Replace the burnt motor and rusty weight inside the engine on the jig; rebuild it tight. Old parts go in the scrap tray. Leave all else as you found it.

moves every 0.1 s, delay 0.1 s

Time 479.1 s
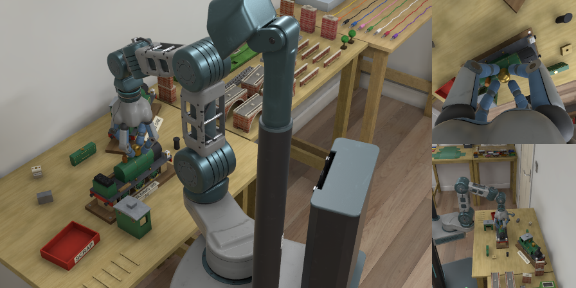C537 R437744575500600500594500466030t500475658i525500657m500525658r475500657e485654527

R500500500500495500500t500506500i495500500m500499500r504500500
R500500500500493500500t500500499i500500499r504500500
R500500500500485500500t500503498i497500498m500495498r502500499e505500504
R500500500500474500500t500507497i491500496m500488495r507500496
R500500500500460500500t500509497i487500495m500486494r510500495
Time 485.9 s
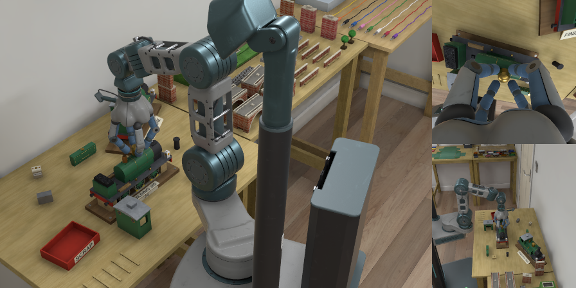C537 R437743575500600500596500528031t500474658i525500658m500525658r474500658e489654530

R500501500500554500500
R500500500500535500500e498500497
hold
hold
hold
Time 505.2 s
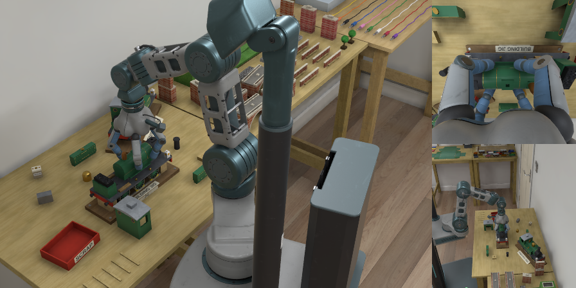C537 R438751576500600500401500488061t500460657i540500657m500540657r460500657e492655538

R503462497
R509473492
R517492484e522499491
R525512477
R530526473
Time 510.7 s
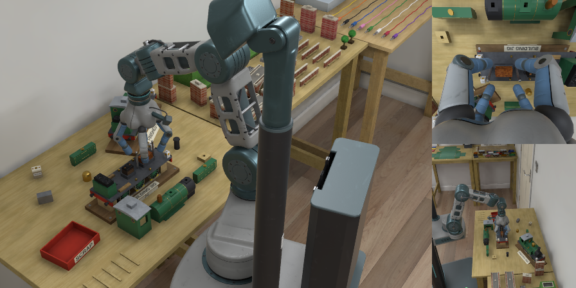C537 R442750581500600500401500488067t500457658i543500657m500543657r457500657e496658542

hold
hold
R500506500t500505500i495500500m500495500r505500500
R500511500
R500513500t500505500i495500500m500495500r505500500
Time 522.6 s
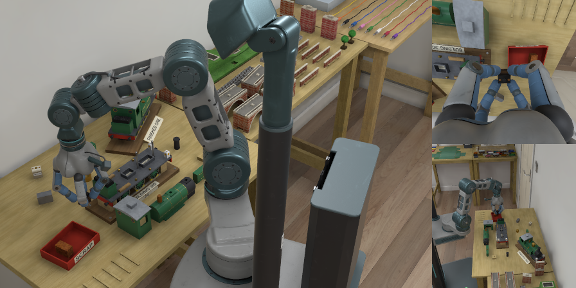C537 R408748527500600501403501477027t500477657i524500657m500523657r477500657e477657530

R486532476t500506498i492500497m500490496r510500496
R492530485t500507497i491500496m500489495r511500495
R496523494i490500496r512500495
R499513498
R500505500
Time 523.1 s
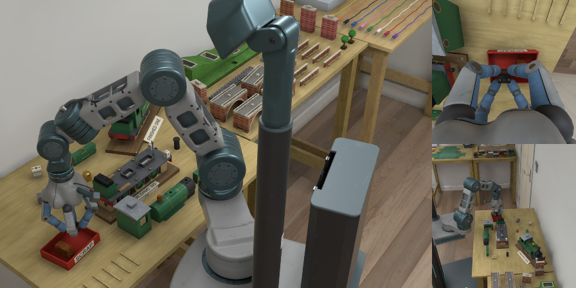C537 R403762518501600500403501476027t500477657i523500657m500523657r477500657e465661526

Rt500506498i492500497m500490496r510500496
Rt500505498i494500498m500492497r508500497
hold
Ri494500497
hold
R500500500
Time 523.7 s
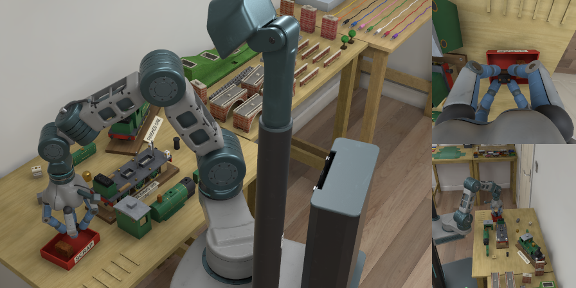C537 R403763518500600500403500476027t500477657i524500657m500524657r477500657e464661526

R500503500
R501505500500499500500
R501506501
R501505501
R501506500
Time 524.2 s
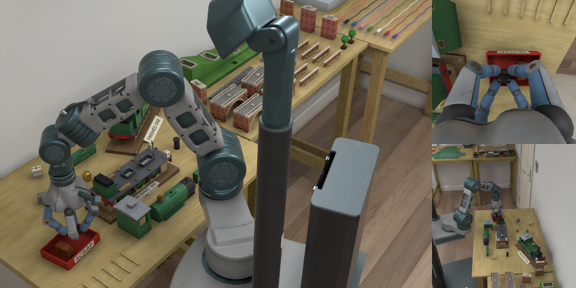C537 R403765518500600500403500475027t500477657i524500657m500524657r477500657e464661526

R500506500
R500506500
R500505500
R500505500
R500506500
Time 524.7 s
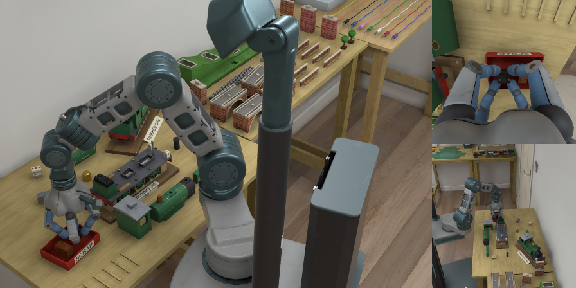C537 R403768518500600500403500475027t500477657i524500657m500524657r477500657e462662525

R500506500
R500505500
R500503500
hold
hold
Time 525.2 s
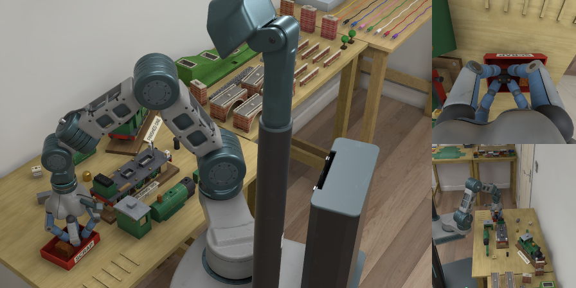C537 R403771518500600500403500475027t500477657i524500657m500524657r477500657e461663525

R500500500t500504498i495500498m499493497r507500497
R500501500t500502499i498500499m500497499r503500499
Rt500499500i501500500m500501500r499500500
R500499500t500497500i503500500m500503500r497500500
R500493500t500495500i505500500m500505500r495500500
R499486501t500493500i507500500m500507500r492500500
R496481507500499501500i504500500m500505500r494500500
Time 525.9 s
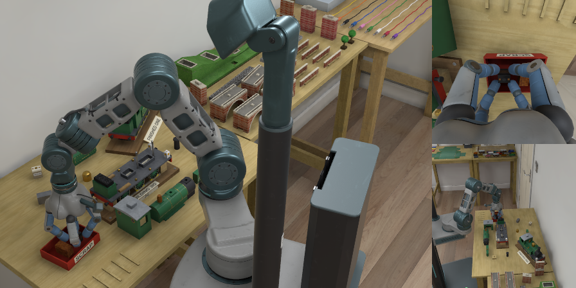C537 R403770518500600500403500475033t500474657i527500657m500526657r474500658e461663525

R491480515
R483482527500498500500i501500501r499500500
R477487536500497499500e489510513
R474492542e484512515
R474494544500498500500
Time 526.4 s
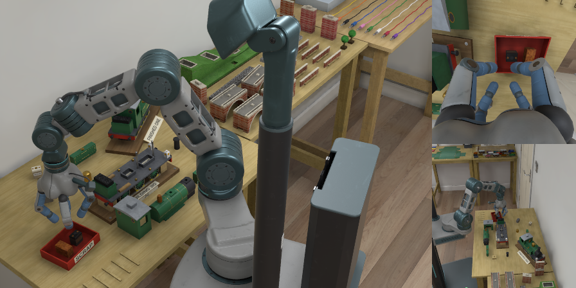C537 R396761528500600500404500472044t500468657i532500657m500531657r468500658e461663529

R472496543
R472498543501498500500
R473500544501498500500
R473501544501498501500
R472502544501498501500
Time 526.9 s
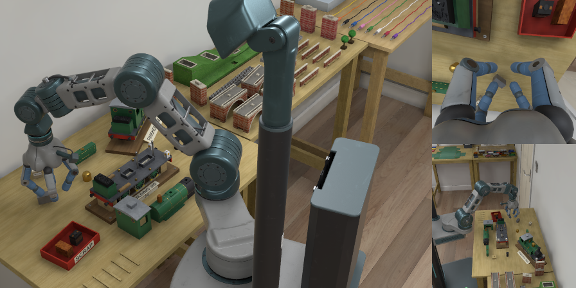C537 R383759551501600499405500469044t500468657i532500658m500531657r468500658e449670538

R472502544501498501500
R472505544500498500500
R473506543500498500500
R476508539
R479509532501499501500
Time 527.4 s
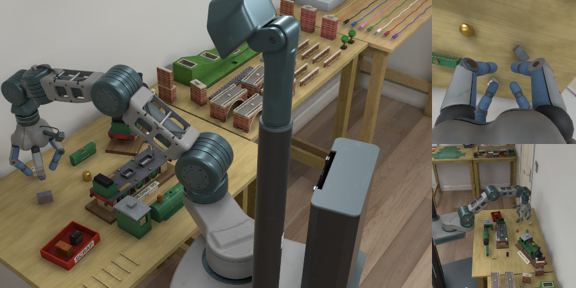C537 R369761574501600499406500465044t500468657i532500658m500531657r468500658e434684547

R485510522
R491510513
R496506506
R498502502
hold
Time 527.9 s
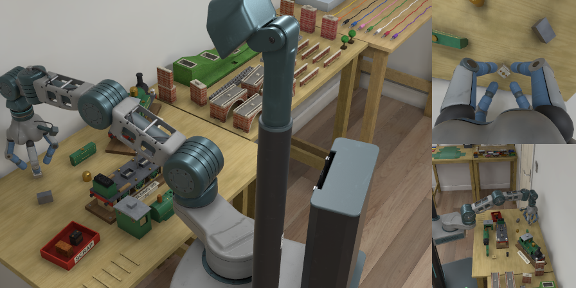C537 R362765585500600499407500464044t500468657i532500658m500531657r468500658e425695552

hold
hold
hold
R500506500500499500500
R501513500500498500500
R501516501
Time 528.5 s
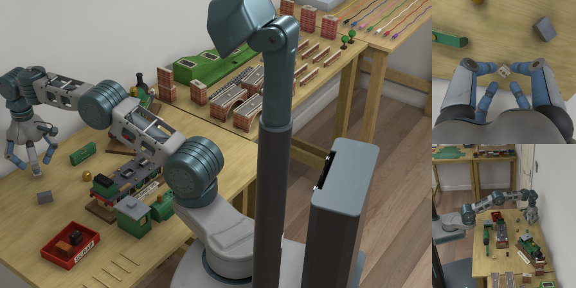C537 R362766585500600500407500464044t500468657i532500658m500531657r468500658e425695551

R500514500
R499508500e501506501
R500503499
hold
hold
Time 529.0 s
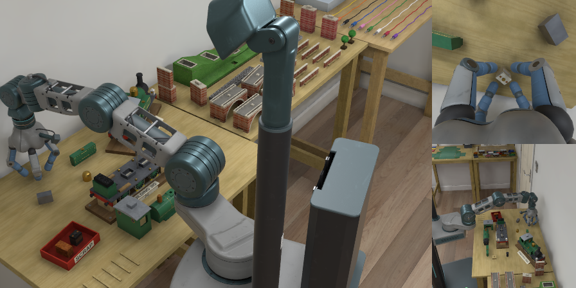C537 R362772585500600500407500463044t500468657i532500658m500531657r468500658e425697552

hold
Rt500479501i493500501r507500501
hold
R500500500t500479500i493500501r507500501
Rt500487499i493500501r507500501
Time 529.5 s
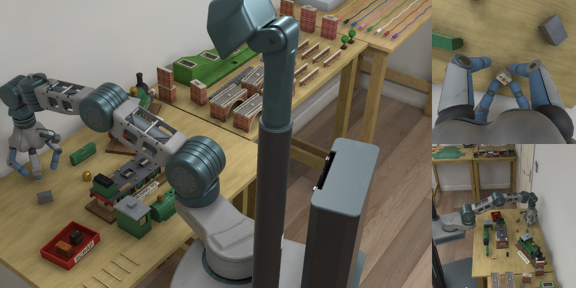C537 R362771585500600500407500463062t500450658i526500659m500531657r474500659e425697552

Ri491500500r508500500
Ri490500498r510500498
Rt500499500
Ri494500498r506500498
Ri491500497r510500497
Ri487500496r511500497
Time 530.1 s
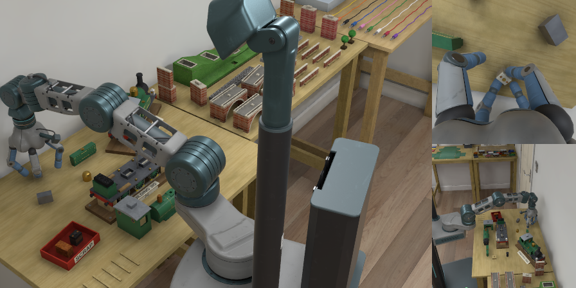C537 R362772585500600500407500463072t500440658i518500659m500531657r482500659e425697552

Ri487500495r512500496
Ri485500493r514500494
Ri484500492r516500492
hold
R500500500
R500495500
R502489500500498500500
R508483498500495500500
R518480496500492500500
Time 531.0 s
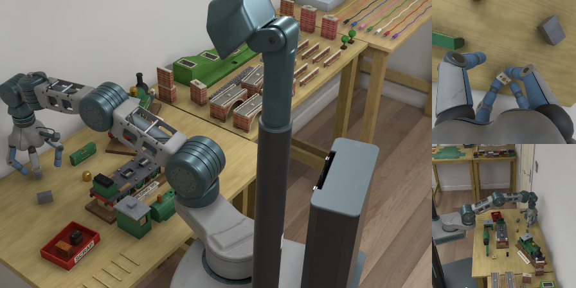C537 R362769585500600500408500462072t500440658i517500660m500531657r483500659e426696552

R530478493500490500500
R539476491500489500500
R545477489500489500500
R547478487500489499500
R548480487499490499500
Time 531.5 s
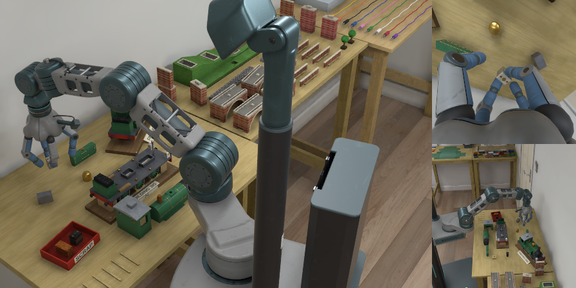C537 R378759581499600501415500447072t500440658i517500660m500531657r483500659e442680550

R548481487499490499500e548475493
R549482488499491499500
R549483488499491499500
R549485487499490499500
R549487487499489499500
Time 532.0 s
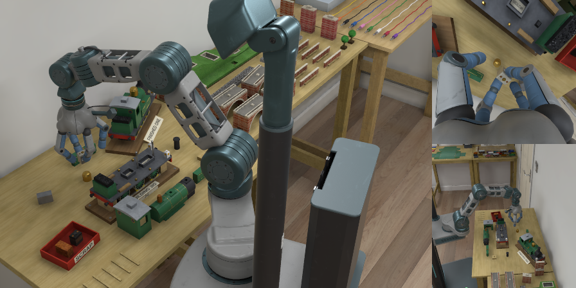C537 R403749575500600500426500433072t500440658i517500660m500531657r483500659e467666546

R550490488500490499500
R548494488500491499500
R541501489499493499500
R532509492499496499500
R518514496
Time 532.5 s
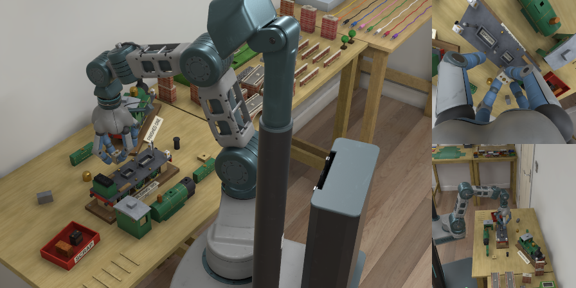C537 R427745568500600501438500421072t500440658i517500660m500531657r483500659e489658539

R506514499
R500509500500500500500
R500504500
hold
hold
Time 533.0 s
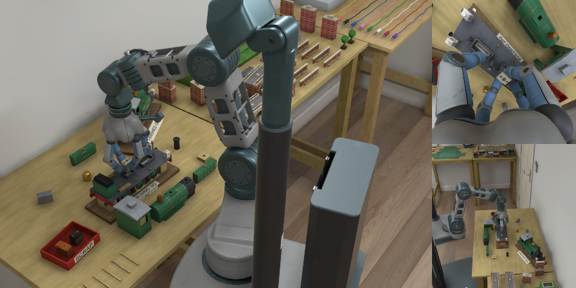C537 R432751567500600500439500421072t500440658i517500660m500531657r483500659e492657539

hold
R499501500
R499503500
R500505500
R500505500
R500505500
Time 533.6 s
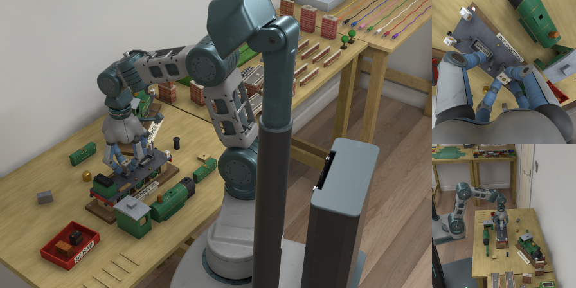C537 R432752567500600500439500421072t500440658i517500660m500531657r483500659e491657539

R500505500
R500505500
R501505500
R500504500
hold
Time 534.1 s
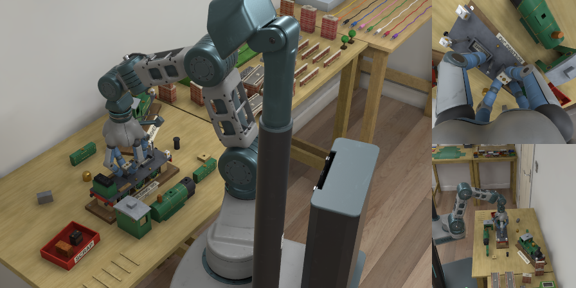C537 R432755567500600500439500421072t500440658i517500660m500531657r483500659e490658539

R500500500
hold
hold
Rt500483500i507500500r493500500
hold
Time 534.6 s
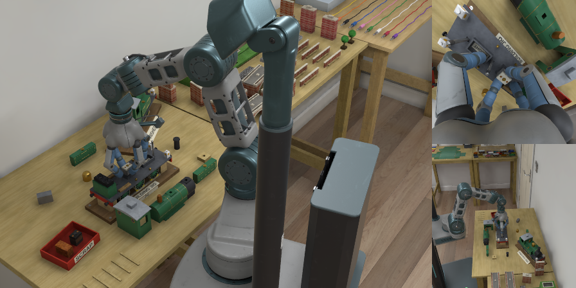C537 R432755567500600500439500421073t500439658i517500660m500531657r483500659e490658539

Ri507500500r493500500
Ri507500499r493500499
Ri507500499r493500499
Ri507500499r493500499
Ri508500499r492500499
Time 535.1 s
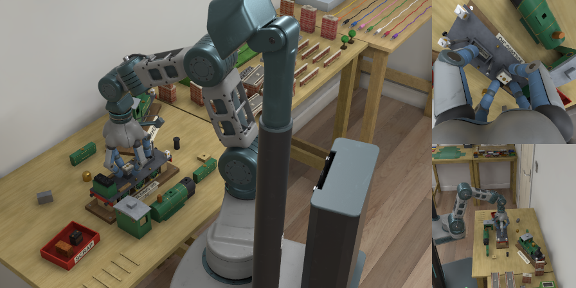C537 R432755567500600500439500421089t500423658i528500659m500531657r472500658e490658539

hold
hold
hold
hold
R500492500t500511500i509500500m500512500r491500500
R500482500
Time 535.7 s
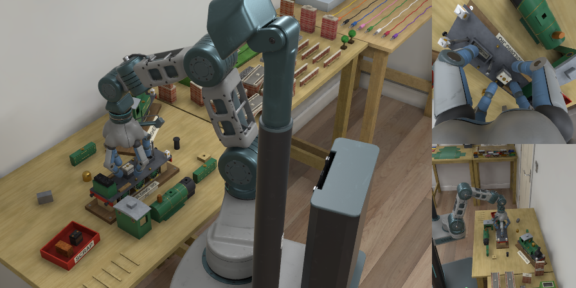C537 R432755567500600500439500421089t500423658i534500658m500531657r466500658e490658539

R500472499500499500500t500511500
R497469499t500511500
R486474498500497500500t500512500
R473484496500495500500t500512500
R460497494500494500500t500512500
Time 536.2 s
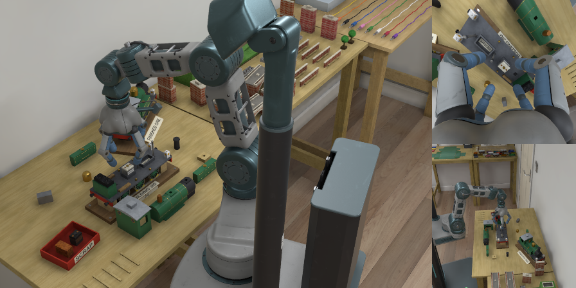C537 R430742567500600500441500419082t500442658i543500658m500543657r457500658e492656538

R451507493500494500500t500508500e459513508
R447514492500494500500t500502499i495500499m500495499r505500499
R447518492500495500500t500504500i501500500m500501500r499500500
R447520492500495501500t500503499i497500499m500497499r503500499
R449523492500495501500t500504500i502500500m500502500r498500500
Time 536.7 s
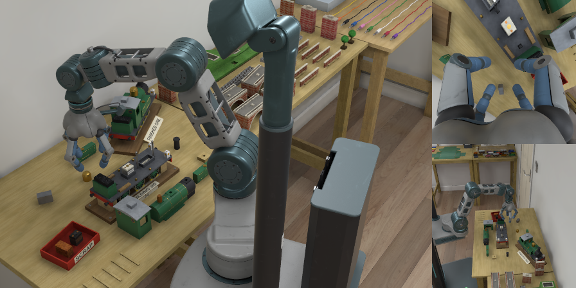C537 R406746563501600500449500414069t500453657i541500657m500541657r459500657e471663541

R451525492500495501500i502500500r498500500
R452527493500496501500
R456528494501496501500
R464527495
R476523496
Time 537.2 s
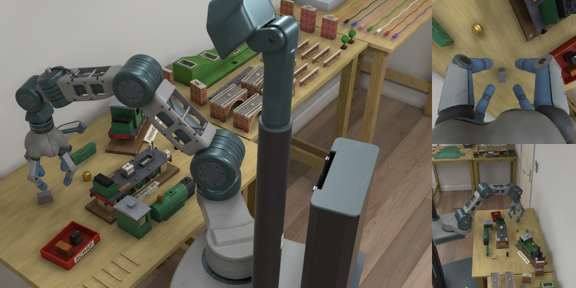C537 R380759560501600500457500410067t500457657i543500657m500543657r457500657e447674541

R487518498500500501500
R495510500
hold
hold
hold
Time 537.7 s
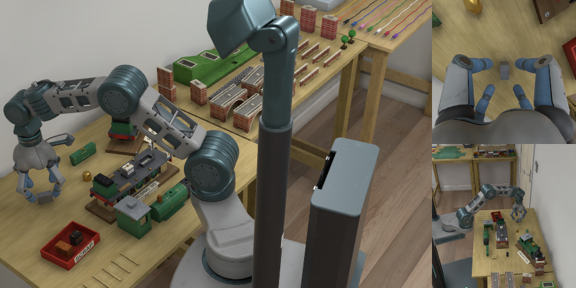C537 R373766559500600500458500409067t500457657i543500657m500543657r457500657e440679541

R501506499t500505500i495500500m500496500r505500500
R501512499
R501514499t500505500
R500512500t500503500i496500500m500496500r504500500
R500507500i496500499r504500499
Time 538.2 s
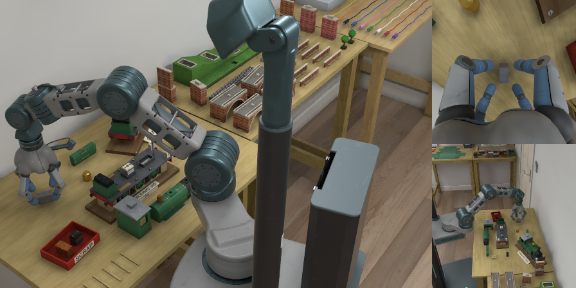C537 R373770558500600500458500409059t500461657i539500657m500539657r461500657e439680541

R500503500i498500500r502500500
Rt500503499i497500499m500497499r503500499
Rt500499500i501500500m500501500r499500500
Rt500502499i496500499m500496499r504500499
Rt500510501i490500501m500490501r510500501
hold
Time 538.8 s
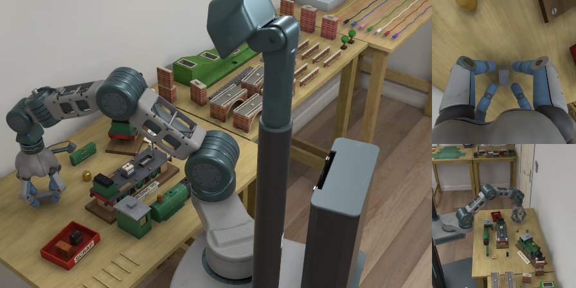C537 R374772558500600500458500409053t500464657i535500657m500536656r465500657e439681542

Rt500511501i490500501m500490501r510500501
Rt500511500i489500500m500489500r511500500
Rt500502499i498500499m500498499r502500499
Rt500503497i493500496m500494496r506500496
Rt500506495i489500493m500489493r511500493
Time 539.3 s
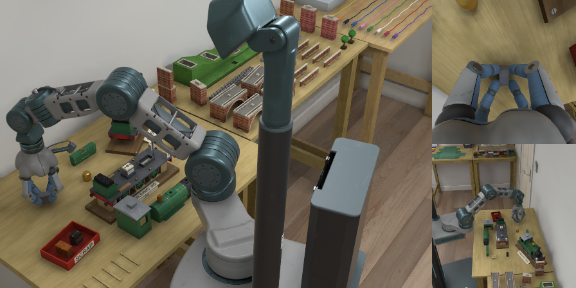C537 R374772558500600500458500409031t500475659i525500659m500526659r475500659e439681541

Rt500507496
R500496500m500490496r510500496
R500490500500499500500m500491496r509500496
R505484502500497500500i490500496
R512480504500494500500e516492502
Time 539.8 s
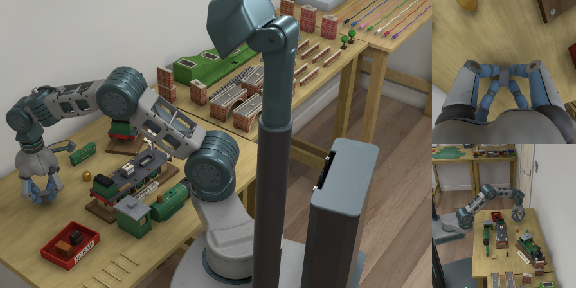C537 R374771558500600500458500409030t500476657i524500657m500525656r476500657e439680541

R523475508500491500500
R532472511500489500500
R539471513500488500500
R543471514500489500500
R544472515500490499500
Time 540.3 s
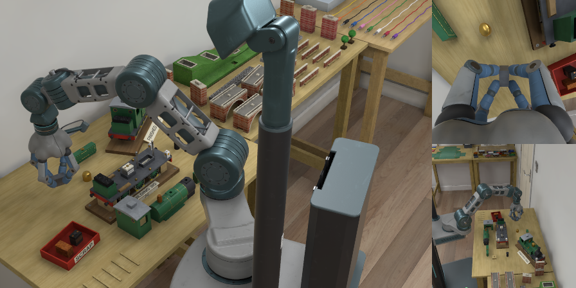C537 R386758563499600500473500404030t500476657i524500657m500525656r476500657e453672543

R545474515500490499500
R545476514500490499500
R546477515500491500500
R547478515499490499500
R548480516499490499500
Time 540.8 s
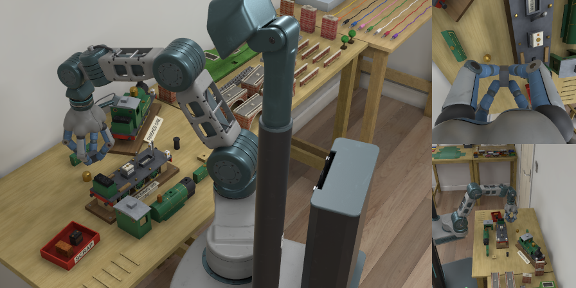C537 R410745570499600501491501400030t500476657i524500657m500525656r476500657e475662543

R548483516500490499500
R549487516500490499500
R546495515500491499500
R541506514500493500500
R529518510500496500500
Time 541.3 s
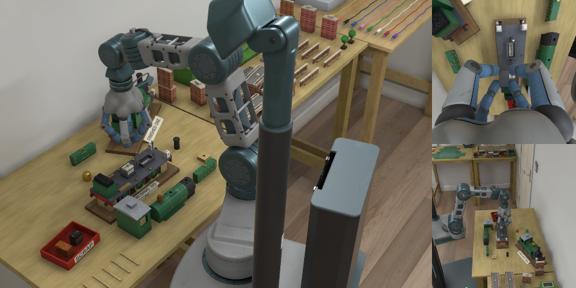C537 R435738578500600500509500400030t500476657i524500657m500525656r476500657e494657541

R515528505
R504530501
R500524500
R500514500
R500506500
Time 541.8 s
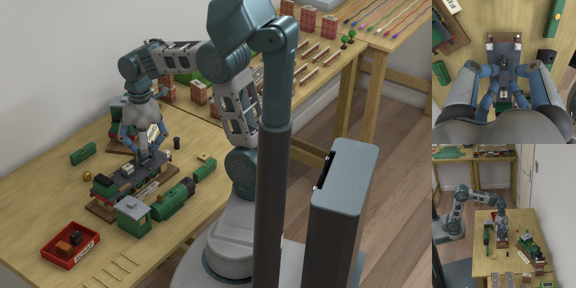C537 R443750581500600500513500401030t500476657i524500657m500525656r476500657e497658542

hold
hold
hold
R500500500
R500502500
R500504500
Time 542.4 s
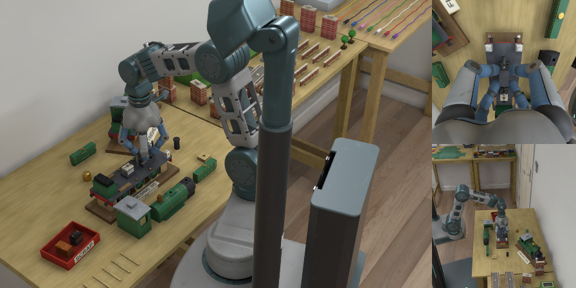C537 R443752581500600500512500401030t500476657i524500657m500525656r476500657e496658542

R500505500
R500504500
R500504500
R500504500
R500505500e500504502
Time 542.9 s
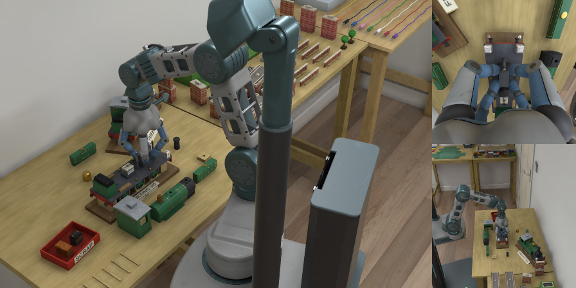C537 R443754581500600500512500401030t500476657i524500657m500525656r476500657e496659543

R500504500
hold
hold
R500500500t500504499i492500497m500493497r507500497
Rt500501499i497500499m500498499r502500499
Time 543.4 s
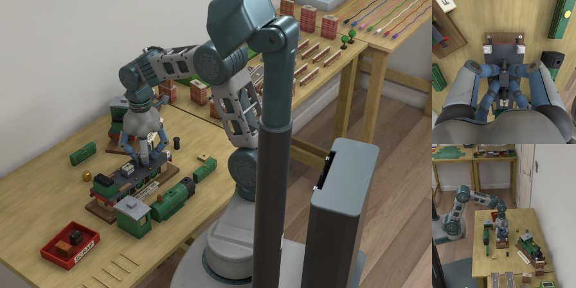C537 R442756581500600500512500401030t500476657i524500657m500525656r476500657e496660543

R500501500t500499500i501500500m500501500r499500500
R500499500t500497500i503500500m500503500r497500500
R500492500t500495500i505500500m500505500r495500500
R500484500500501500500t500482500i518500500m500518500r482500500
R500472499500504500500t500474500i526500500m500526500r474500500
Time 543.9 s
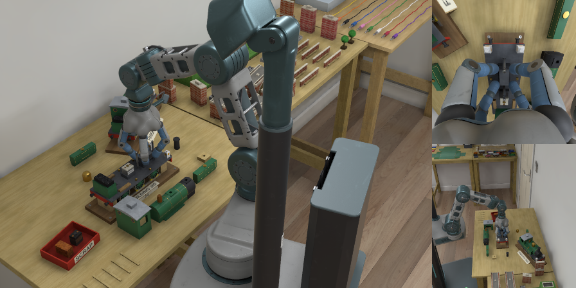C537 R442754581500600500512500401039t500471657i529500657m500529657r471500657e496659543

R502465497500510500500t500480500i521500500m500520500r479500500
R505465492500523500500m500511500r488500500
R510472487499535500500i504500500
R514484481499542499500
R518495476499544499500
